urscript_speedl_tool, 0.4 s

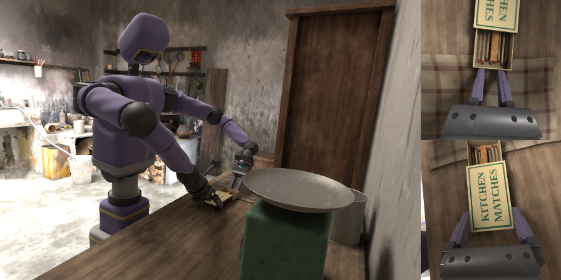R 24 367 797, 41 71 57, 81 0 -58, 66. L 118 370 930, -36 79 -50, -81 0 58, 20. Camera 396, 1 20 98, 100 -6 0

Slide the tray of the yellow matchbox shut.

speedl(in_tool([0.000, 0.000, 0.000, 0.00, 0.00, 0.00]), a=5) # right
rq_move(23) # right
speedl(in_tool([0.069, 0.000, 0.057, 0.00, 0.00, 0.00]), a=5) # left
rq_move(180) # left
